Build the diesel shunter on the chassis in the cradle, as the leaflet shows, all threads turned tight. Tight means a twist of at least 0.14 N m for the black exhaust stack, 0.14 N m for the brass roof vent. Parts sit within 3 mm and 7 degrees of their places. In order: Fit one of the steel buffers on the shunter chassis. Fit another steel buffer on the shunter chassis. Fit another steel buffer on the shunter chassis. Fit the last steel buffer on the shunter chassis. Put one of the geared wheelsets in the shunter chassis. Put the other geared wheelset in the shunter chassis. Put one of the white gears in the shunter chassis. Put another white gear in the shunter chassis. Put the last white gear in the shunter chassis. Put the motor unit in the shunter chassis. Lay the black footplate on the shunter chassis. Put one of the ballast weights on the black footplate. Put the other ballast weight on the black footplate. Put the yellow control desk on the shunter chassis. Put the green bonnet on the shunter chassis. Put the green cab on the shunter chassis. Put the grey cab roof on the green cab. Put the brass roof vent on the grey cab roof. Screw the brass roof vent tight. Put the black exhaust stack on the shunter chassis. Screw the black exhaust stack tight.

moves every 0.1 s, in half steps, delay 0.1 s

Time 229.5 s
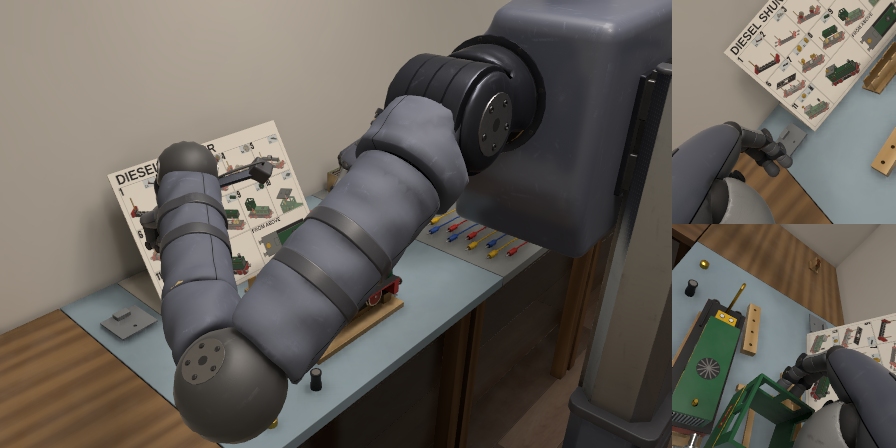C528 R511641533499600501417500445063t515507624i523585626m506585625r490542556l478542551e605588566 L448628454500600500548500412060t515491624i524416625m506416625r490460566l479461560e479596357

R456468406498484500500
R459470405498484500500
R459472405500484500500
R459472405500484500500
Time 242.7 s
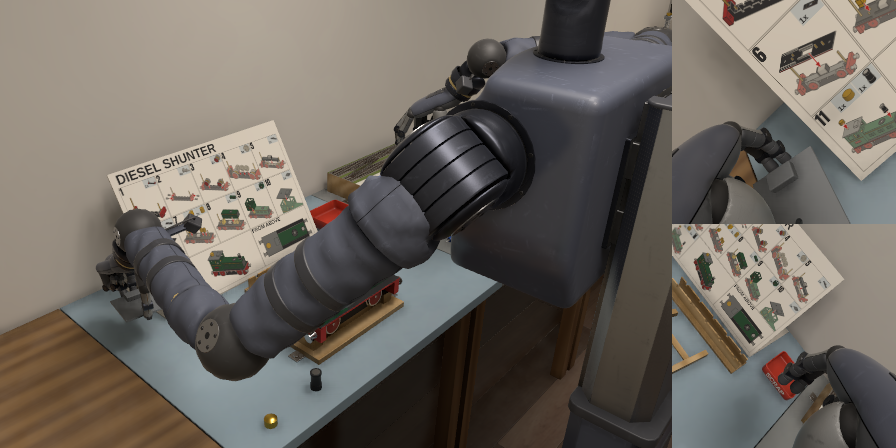C528 R546628567500600500407500537078t515500624i524593626m507593626r490540566l479539559e650576560 L415671495499600500555500416071t515498625i524412625m507411625r490459557l478459551e469629405

L588452468500552498500
L591456476500552498500e492482445
L595460483500552498500
L598462489500552498500
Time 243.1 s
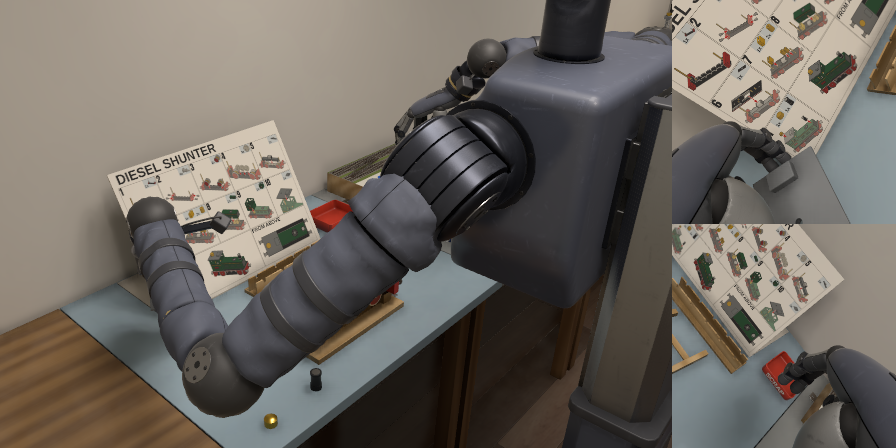C528 R547628567500600500407500537078t515500624i524593626m507593626r490540566l479539559e650576560 L434660489499600500519500402071t515498625i524412625m507411625r490458556l478458551e468626392

L599464495500552498500
L599466499498550498500
L600468505500548498500
L602470510500546498500
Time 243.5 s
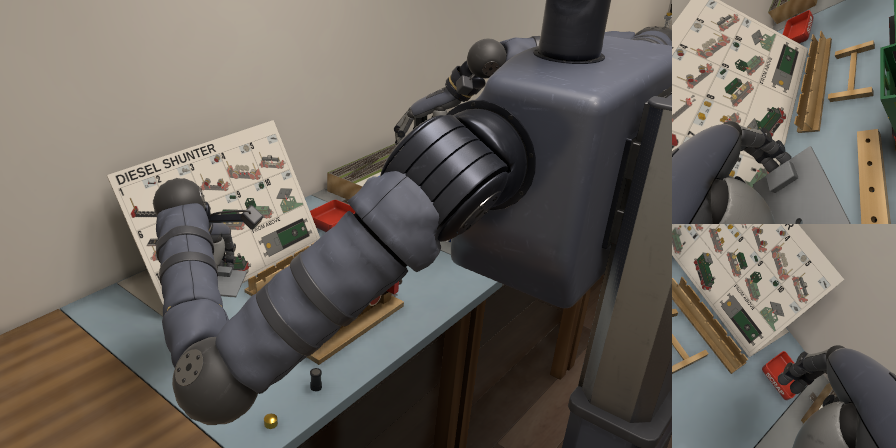C528 R547628567500600500407500537078t515500624i524593626m507593626r490540566l479539559e650576560 L456653488499600500480500402071t515498625i524412625m507411625r490458556l478458551e467624391

L601472514500546498500
L601474516500544498500
L599476515500540498500
L593478517500538498500
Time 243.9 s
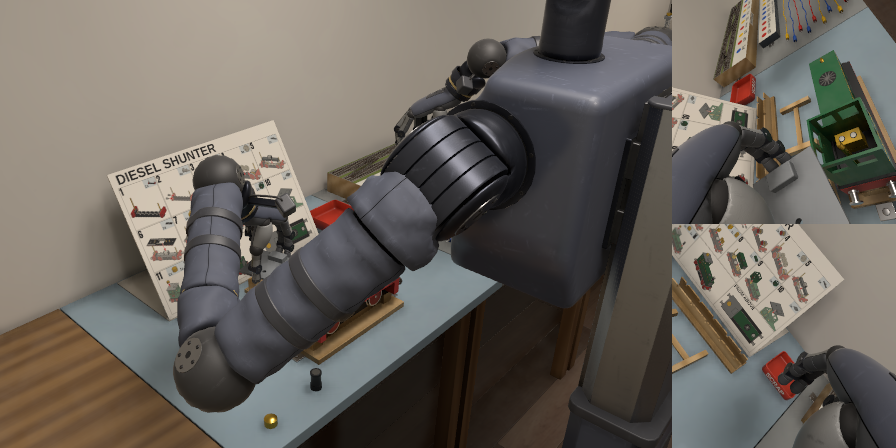C528 R547628567500600500407500537078t515500624i524593626m507593626r490540566l479539559e650576560 L479647491500600500449500414071t515498625i524412625m507411625r490458556l478458551e467625399

L583486516498534500500
L555506510500522500500
L526524505
L506520499500502498500
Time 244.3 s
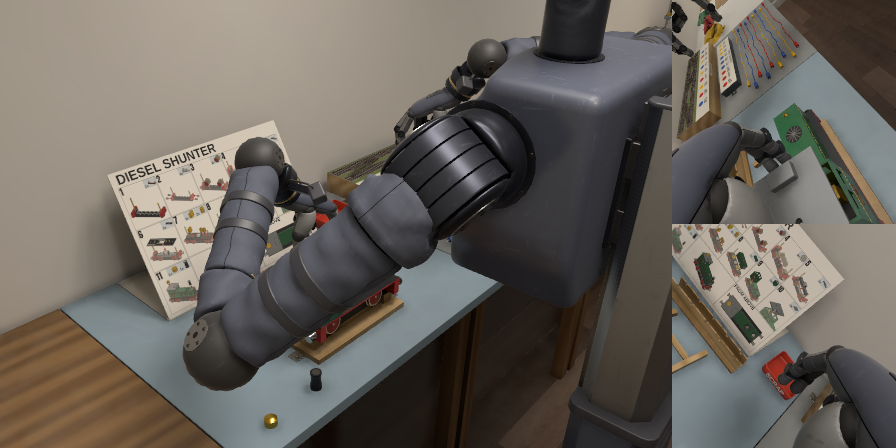C528 R547628567500600500407500537078t515500624i524593626m507593626r490540566l479539559e650576560 L494646494499600500432500427071t515498625i524412625m507411625r490458556l478458551e468627405

hold
L500500500
hold
hold
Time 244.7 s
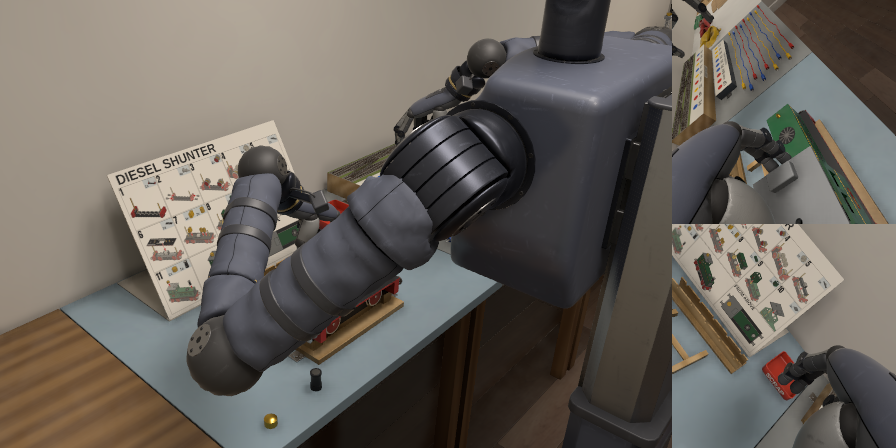C528 R546628567500600500407500537078t515500624i524593626m507593626r490540566l479539559e650576560 L494648494500600500432500427071t515498625i524412625m507411625r490458556l478458551e469628405

hold
L498502498500500496500
L496504498499500494500
L498510500498500496500
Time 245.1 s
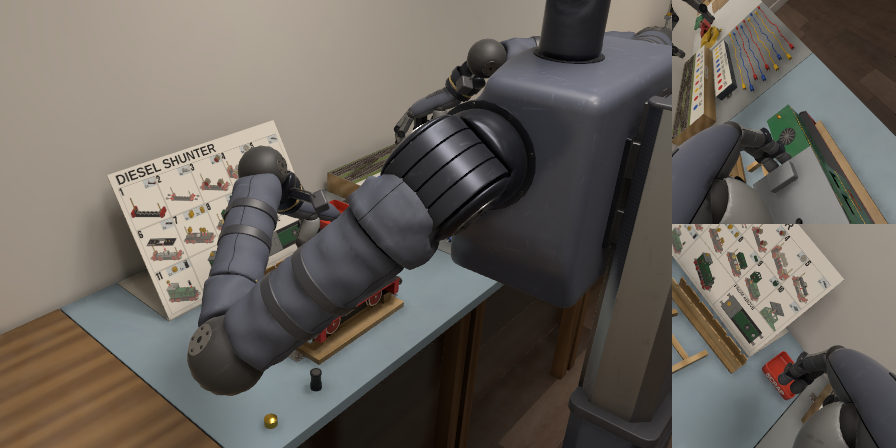C528 R547628567500600500407500537078t515500624i524593626m507593626r490540566l479539559e650576560 L494648493502600500432502427071t515498625i524412625m507411625r490458556l478458551e469628404

L500516500
L500520500
L500518500
L500516500
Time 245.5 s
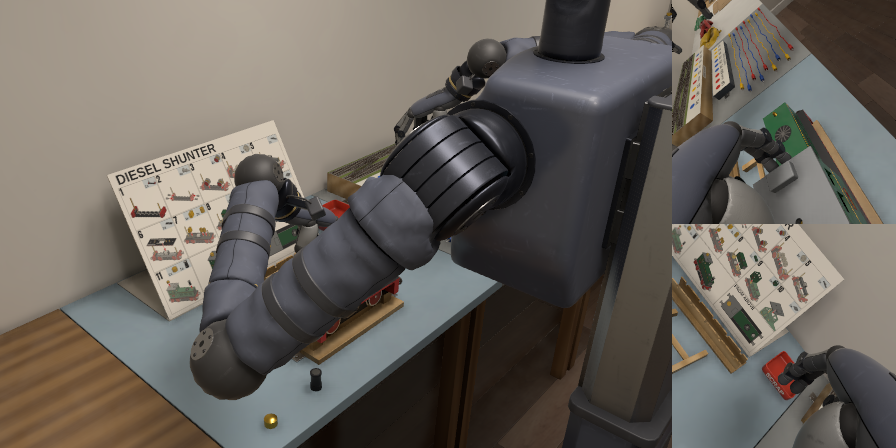C528 R547628567500600500407500537078t515500624i524593626m507593626r490540566l479539559e650576560 L494652493503600500432502427071t515498625i524412625m507411625r490458556l478458551e470629404

L500516500
L500510500
hold
hold
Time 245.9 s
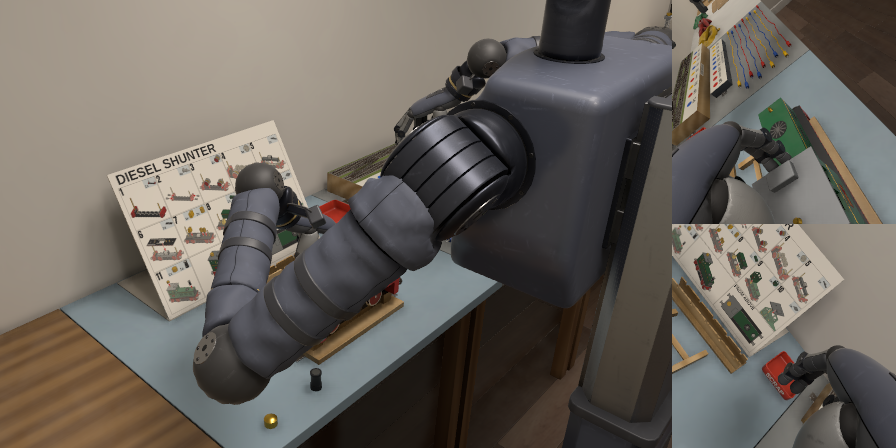C528 R547628567500600500407500537078t515500624i524593626m507593626r490540566l479539559e650575560 L494654494503600500432502427071t515498625i524412625m507412625r490458556l478458551e470629403

Lt500485500i500508500m499506500r500499500
Lt500495500i500503500m500502500
Lt500501500i500499500m500499500r500501500
Lt500502500i500498500m500498500r500501500
Lt500503500i500497500m500497500
Lt500504500i500496500m500496500
Lt500504500i500493500m500493500r500500503l500502504
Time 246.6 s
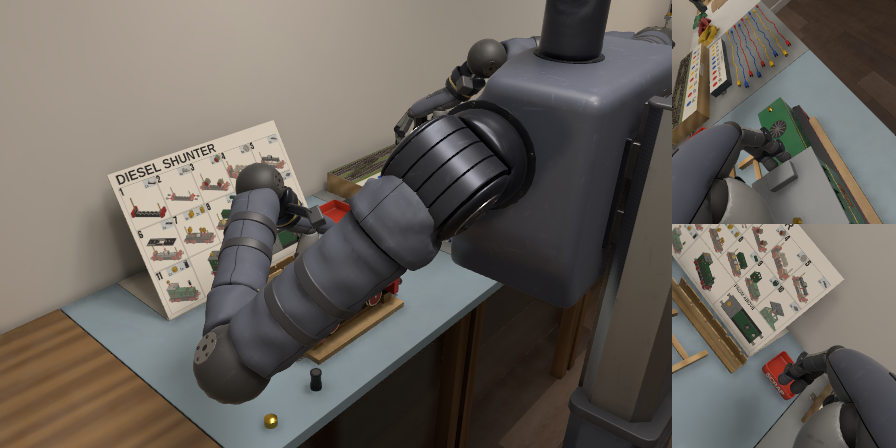C528 R547628567500600500407500537078t515500624i524593626m507593626r490540566l479539559e650576560 L494655494503600500432502427077t515501624i524409625m506409625r490458556l478458551e470630403

Lt500502500r500501503l500501503
Lm500497500r500501507l501502506
Li499499500l501501503
L500498498l500500502
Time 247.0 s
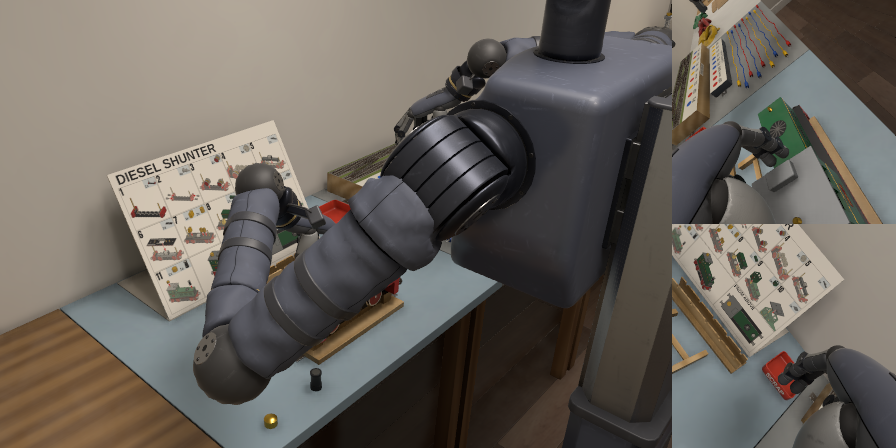C528 R547628567500600500407500537078t515500624i524593626m507593626r490540566l479539559e650576560 L494655494503600500432502427086t515504624i524403625m506403625r490459561l478460555e470630403

L500486498r500500502l500500502
L500472500r500500502
L502460496500498500500
L509456491500494500500r500500502l500500501
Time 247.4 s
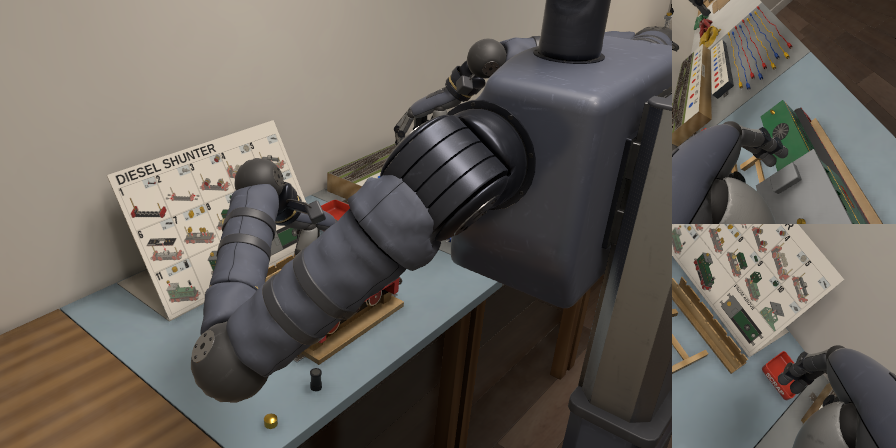C528 R547628567500600500407500537078t515500624i524593626m507593626r490540566l479539559e650576560 L494650493503600500432502427086t515504624i523402625m506403625r490460565l478460558e469628404

L512468483500488500500l500500501
L514484481500486500500
L510494487500490500500
hold
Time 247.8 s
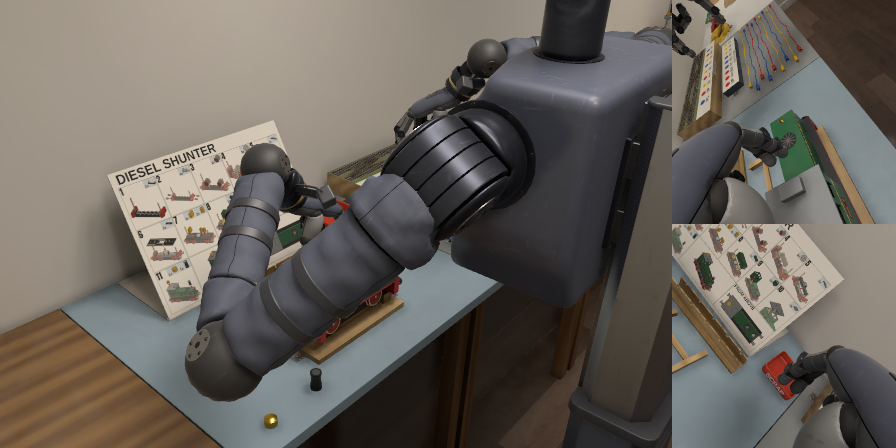C528 R547628567500600500407500537078t515500624i524593626m507593626r490540566l479539559e650576560 L497644490503600500438502422086t515504624i523402625m506403625r490460566l478461559e469628401

hold
hold
hold
hold
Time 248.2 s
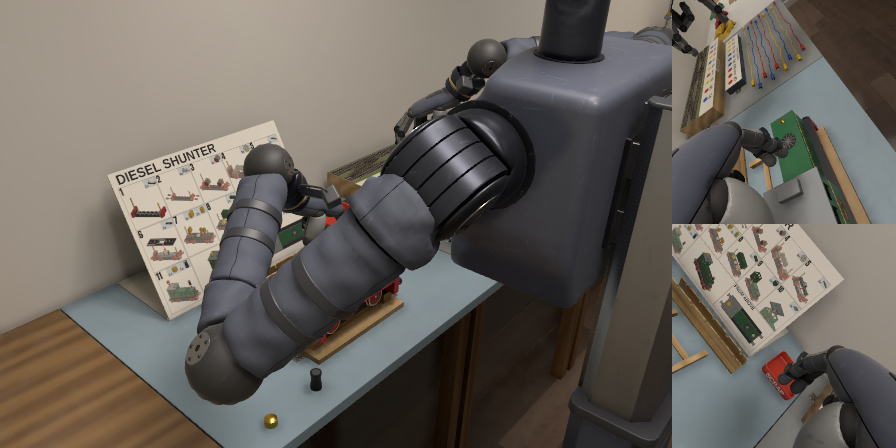C528 R547628567500600500407500537078t515500624i524593626m507593626r490540566l479539559e650576560 L497644490503600500439502421086t515504624i523402625m506403625r490460566l478461559e469628401

R500490500e500492500 L500490500e504494502
R500474500e500476500 L500474500e504478502
R500460500e500462500 L502460500e502464500
R500450498e500456500 L502450500e498456502
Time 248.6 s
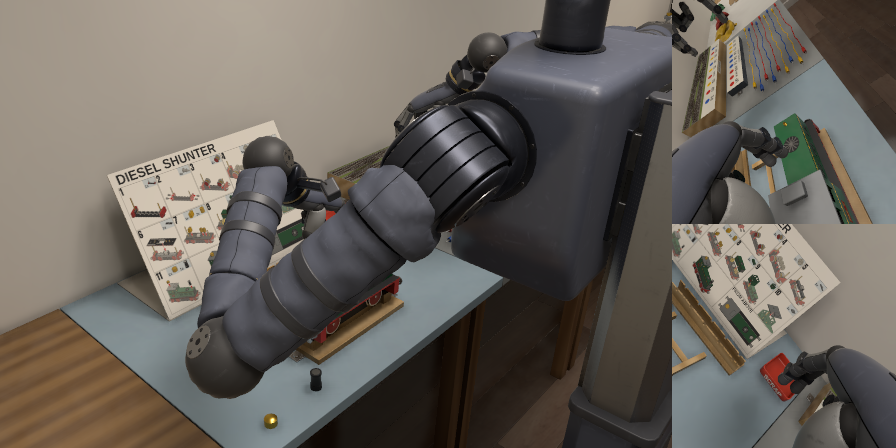C528 R546622567500600500407500537078t515500624i524593626m507593626r490540566l479539559e650571559 L497639490503600500439502421086t515504624i523402625m506403625r490460566l478461559e469623401

R500450498e500456500 L500450500e498456504
R500456500e500458500 L500456498e498458500
R500462502e500460500 L500460500e500460500
R500470502e500462500 L500470500e502462496
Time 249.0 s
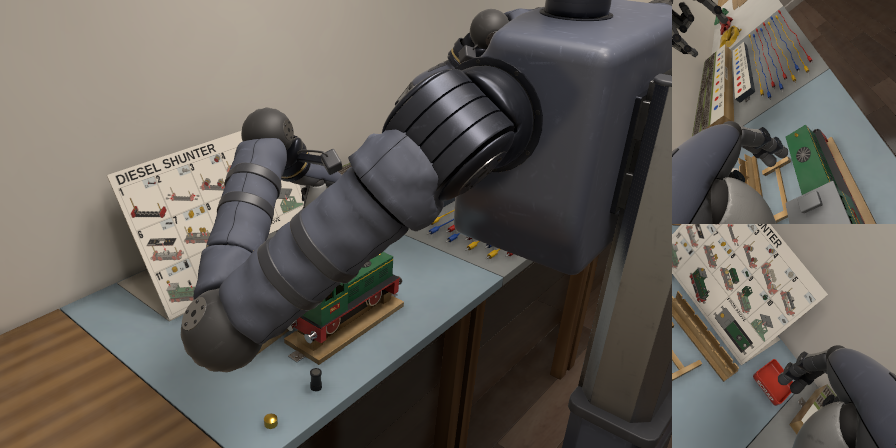C528 R547612567500600500407500537078t515500624i524593626m507593626r490540566l479539559e650561560 L497629490503600500439502421086t515504624i523402625m506403625r490460566l478461559e469614402

R500484500e500474500 L500484500e505476494
hold
hold
hold
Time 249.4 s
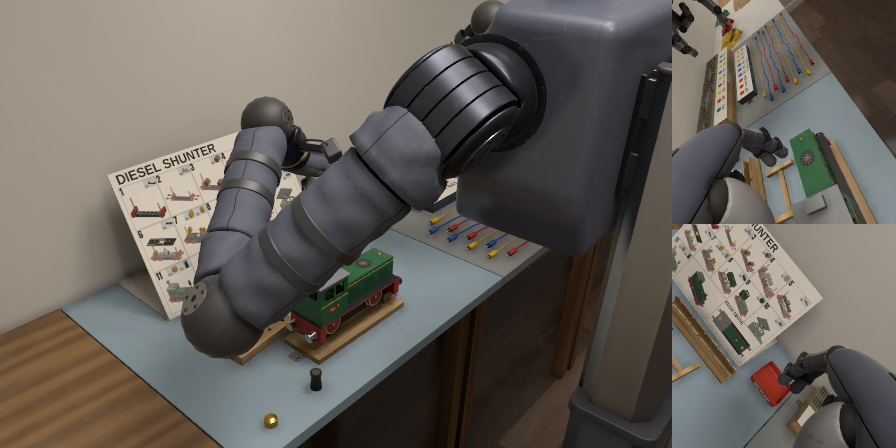C528 R547610567500600500407500537078t515500624i524593626m507593626r490540566l479539559e650558560 L497627490503600500439502421086t515504624i523402625m506403625r490460566l478461559e469610401

hold
L493512487500490500500t500497500i500503500m500503500
L487526472500476500500t500488500i500511500m500511500
L481544454500462500500t500487500i500512500m500512500
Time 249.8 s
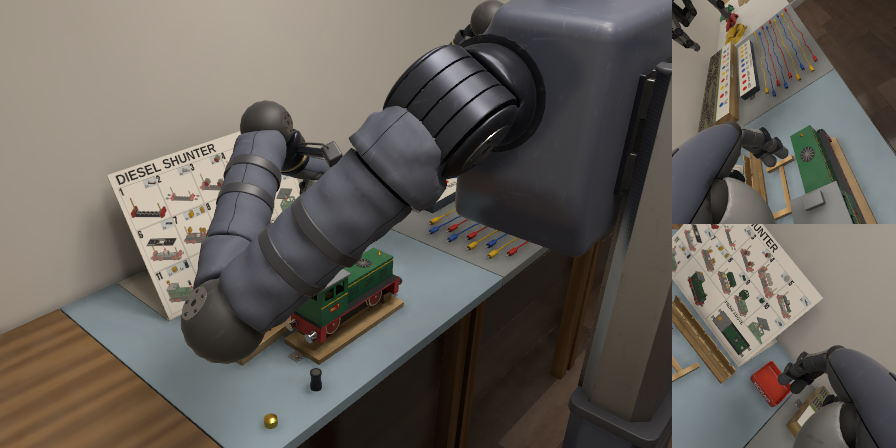C528 R547610567500600500407500537078t515500624i524593626m507593626r490540566l479539559e650558560 L495630487503600500446502416078t515500624i523407625m506407625r490460566l478461559e471611395

L475558441500450500500t500488500i500511500m500512500
R500498498 L470566432500442502500t500488500i500512500m500512500
L468568430498438502500t500489500i500512500m500512500
L468570428498436502500t500490500i500510500m500505500e564490397
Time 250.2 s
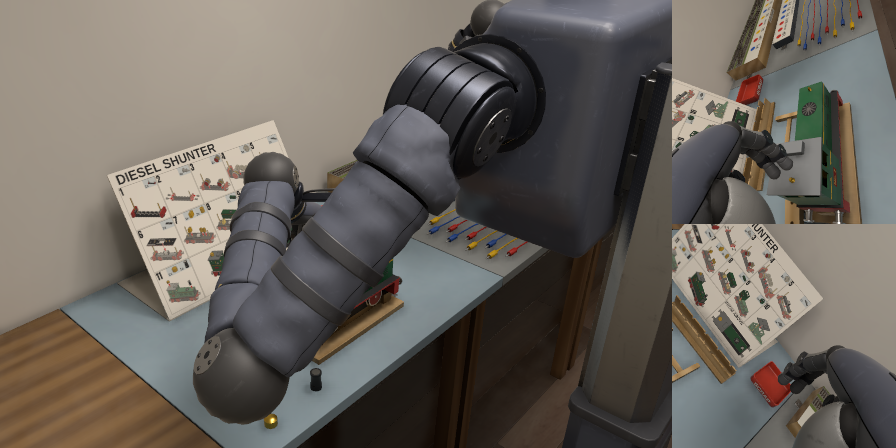C528 R546610567500600500407500537078t515500624i524593626m507593626r490540566l479539559e650558560 L489644473503600501486501401046t515484624i523423626m506423625r490460566l478461559e480610371

L468570428500436502500t500498500m500505500e575492408
L468570428500436502500t500498500e583496423
L466570428498436502500i500502500m500502500e593504440
L468572428498436502500t500493499i500504499m500503499r500500498l501500499
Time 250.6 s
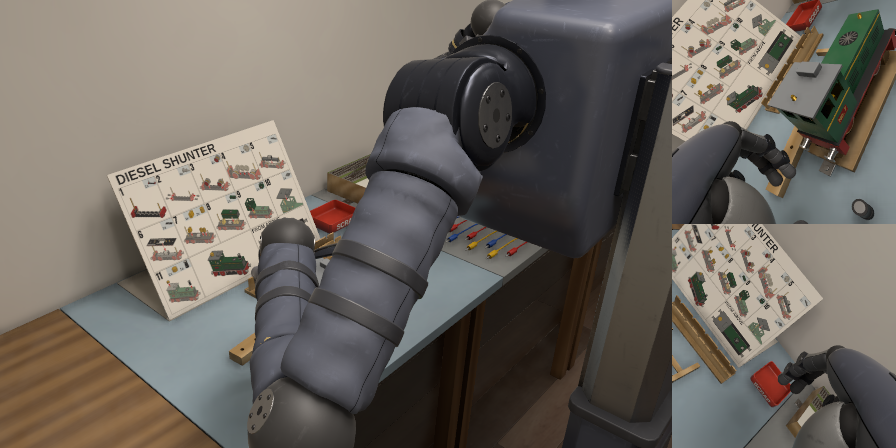C528 R547610567500600500407500537078t515500624i524593626m507593626r490540566l479539559e650558559 L482659457502600501534501406037t515480624i523428625m506427625r490460566l478461559e498609354

L470572428498436502500t500498500i500501500m500501500r499500500l501500501
L471572434498442502500i500499500
L476572447498452502500r500500501
L488562468498472502500
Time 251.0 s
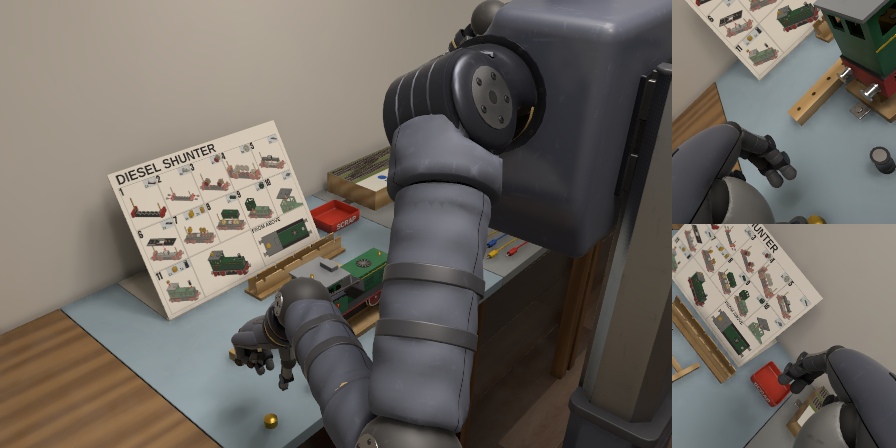C528 R547610567500600500407500537078t515500624i524593626m507593626r490540566l479539559e650558560 L476675443500600501570501428034t515478624i523429625m506428625r490460566l479461560e521613350

L497548490
L498526500498498500500
L498508502
hold
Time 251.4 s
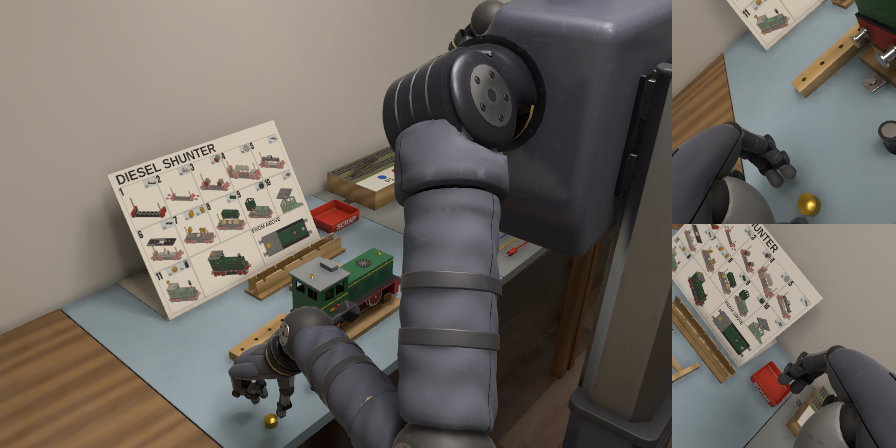C528 R546610567500600500407500537078t515500624i524593626m507593626r490540566l479539559e650558560 L475681441500600500573500432034t515478624i523429625m506428625r490460566l479461560e524615352

hold
L502510500
L500520500
L500528500
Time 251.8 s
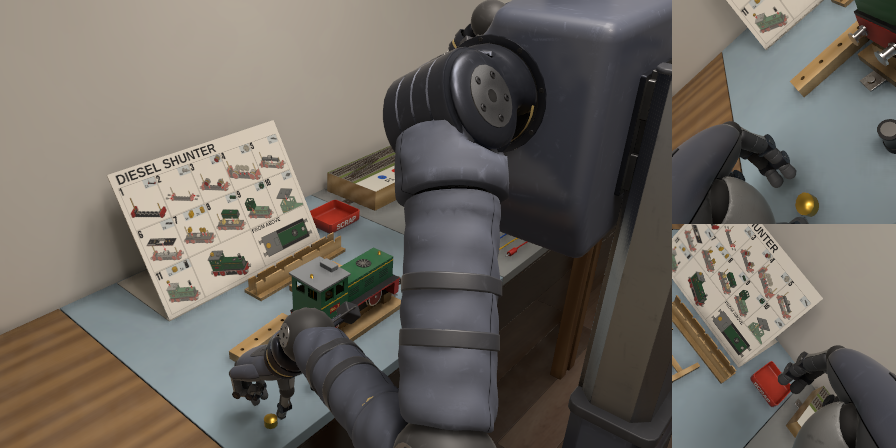C528 R547610567500600500407500537078t515500624i524593626m507593626r490540566l479539559e650558560 L475683441500600500573500432034t515478624i523429625m506428625r490460566l479461560e525616353

L500530500
L500528500
L500522500
L500512502
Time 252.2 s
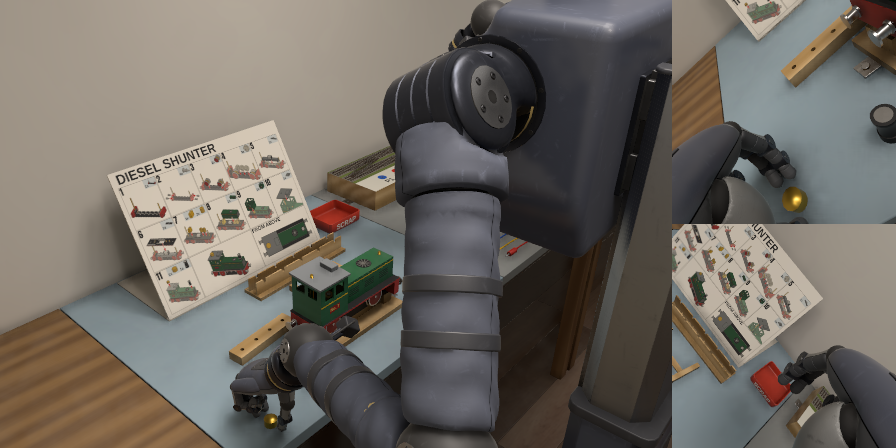C528 R547610567500600500407500537078t515500624i524593626m507593626r490540566l479539559e650558560 L475689441500600500573500432034t515478624i523429625m506428625r490460566l479461560e526617355

L500504500
hold
Lt500495500i500504500m500504500
Lm500505500
Lt500494500i500505500m500505500
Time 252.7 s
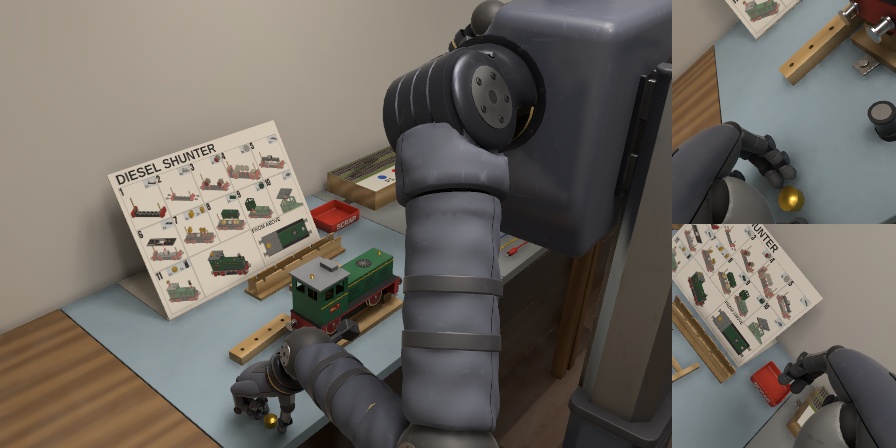C528 R547610567500600500407500537078t515500624i524593626m507593626r490540566l479539559e650558560 L476690441500600500573500432030t515476625i523431625m506431625r490460566l479461560e526617355

Lt500494500i500505500m500505500
Li500505500m500505500
Lt500494500i500505500m500505500
Lt500494499i500505500m500505500
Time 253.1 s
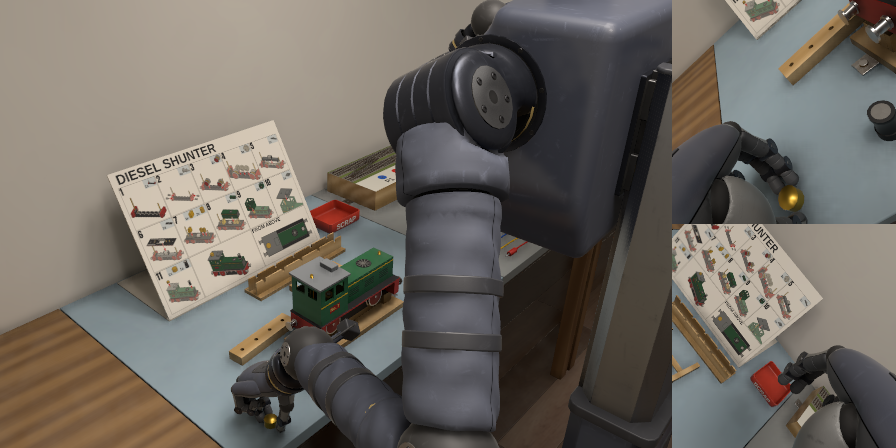C528 R547610567500600500407500537078t515500624i524593626m507593626r490540566l479539559e650558560 L476690441501600500573499432020t515473625i523437625m506437625r490460566l479461560e526617355

Lt500493499i500505500m500505500
Lt500498499i500505500m500505500
Lt500495499i500501499m500501499l500500499
Lt501490497i499502498m500502498r500500498l500500498
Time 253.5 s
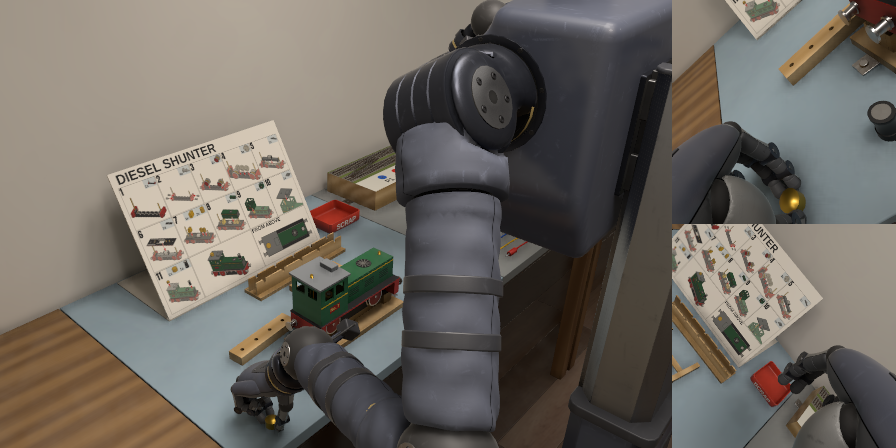C528 R547610567500600500407500537078t515500624i524593626m507593626r490540566l479539559e650558560 L475690442500600500573500432016t515472625i524441626m506441626r490460566l479461560e526617355

Lt501485496i499503498m500504497r500500497l500500497
Li499504499
Lt501488497i499505499r500500497l501500497
Li499506498r500500497
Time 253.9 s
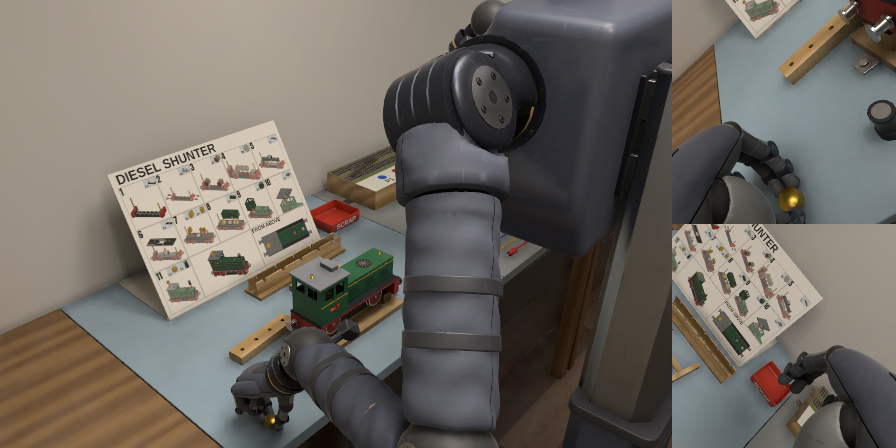C528 R547610567500600500407500537078t515500624i524593626m507593626r490540566l479539559e650558560 L476690441500600500573500432014t515469624i523440625m507440625r490460563l479461557e526617355

Ll501499498
Lr500500497l500500498
L500500500
L500488500m499505498r500500497l500500498
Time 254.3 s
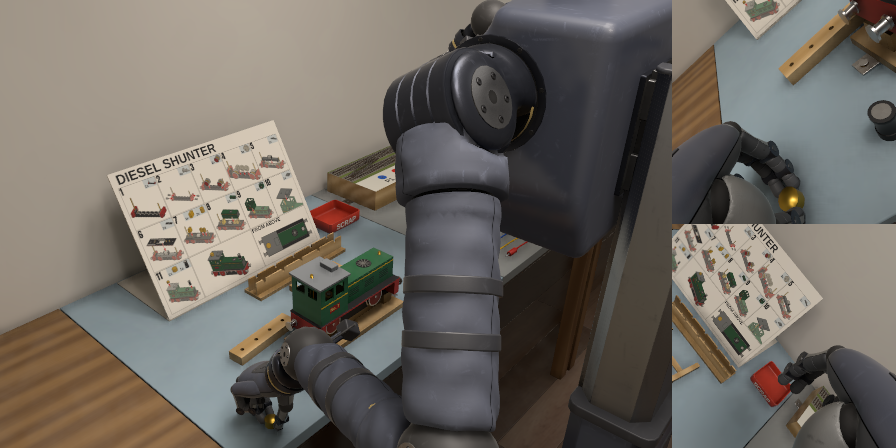C528 R547610567500600500407500537078t515500624i524593626m507593626r490540566l479539559e650558560 L475690441500600500573500432014t515469624i523440625m507440625r490460560l479460554e526617355

L500474502
L501458510
L508444521500498500500r499499498l500499499
L515436544500492500500
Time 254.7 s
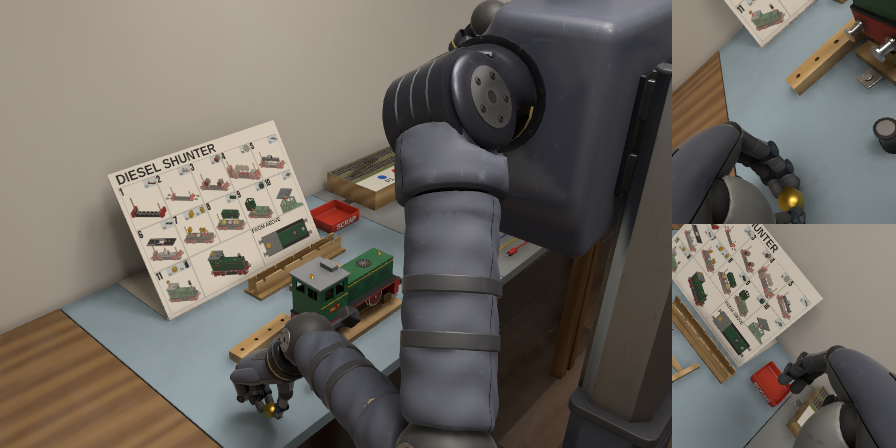C528 R546610567500600500407500537078t515500624i524593626m507593626r490540566l479539559e650558560 L476681444500600500573500432014t515469624i523440625m506440625r490460558l479460552e525617355

L521432567500490500500
L525430579500488500500t500489497r500498499l500499499
L525430581500488500500
L525432581500488500500
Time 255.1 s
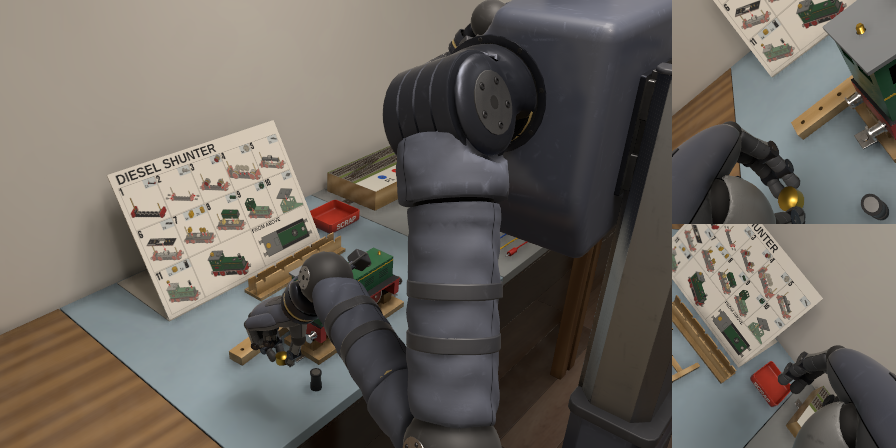C528 R547610567500600500407500537078t515500624i524593626m507593626r490540566l479539559e650558560 L481666460500600500579500439014t515469624i523440625m506440625r490458556l478458551e530627370

L525434583500488500500e498542604
L525434583500488500500e466532603
L527436584500488500500e438522600
L527440580500488500500e432512599
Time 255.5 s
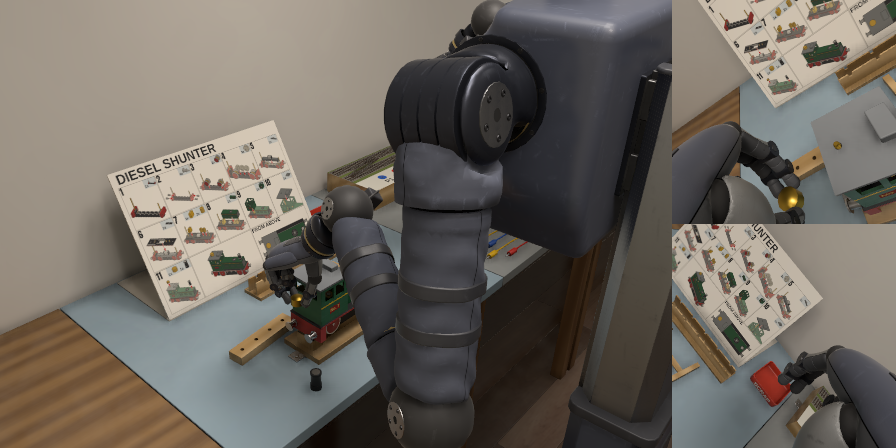C528 R547610567500600500407500537078t515500624i524593626m507593626r490540566l479539559e650558560 L487651478500600500585500447014t515469624i523440625m506440625r490457556l478458551e523635392

L524450569500490500500e461506596
L517484546500494498500e493502560
L512516521
L506516505500500500500
